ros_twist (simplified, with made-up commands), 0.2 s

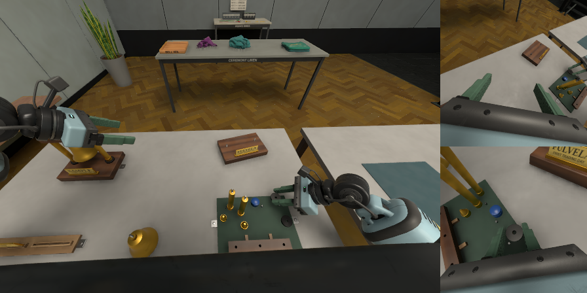R 375 -216 859, 27 62 -74, 92 -40 0, 35. L 488 262 1086, 53 -55 -65, -72 -70 1, 90. Base. Camera 164 -4 1367, 67 -3 -74, -4 -100 0

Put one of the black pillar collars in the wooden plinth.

right_twist: {linear: {x: 0.121, y: -0.010, z: 0.127}, angular: {x: 0.01, y: 0.00, z: -0.05}}
right_gripper: {position: 0.031}
left_twist: {linear: {x: 0.000, y: 0.000, z: 0.000}, angular: {x: 0.00, y: 0.00, z: 0.00}}
left_gripper: {position: 0.090}
cmd_vel: {linear: {x: 0.000, y: 0.000}, angular: {z: 0.00}}
